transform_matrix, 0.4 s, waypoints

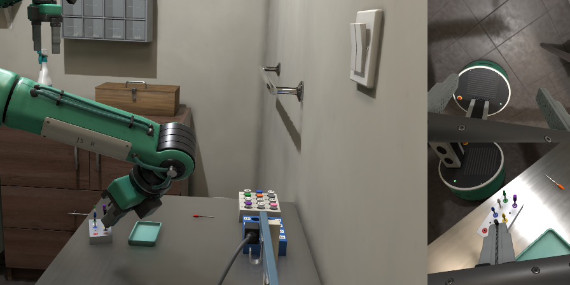R 395 -712 41, -16 66 -73, 97 23 0, 1. L 574 -71 306, 0 0 -100, 0 -100 0, 110. Camera -43 -1442 392, 67 71 -23, 73 -68 4
right matrix: -0.172 0.972 -0.159 0.395 0.713 0.234 0.661 -0.712 0.680 0.001 -0.733 0.041; gripper: 0.001
left matrix: 1.000 0.000 -0.002 0.574 0.000 -1.000 0.002 -0.071 -0.002 -0.002 -1.000 0.306; gripper: 0.110

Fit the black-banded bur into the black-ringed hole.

right matrix: -0.172 0.972 -0.159 0.395 0.713 0.234 0.661 -0.712 0.679 0.000 -0.734 0.034; gripper: 0.000
left matrix: 1.000 0.000 -0.001 0.574 0.000 -1.000 0.001 -0.071 -0.001 -0.001 -1.000 0.306
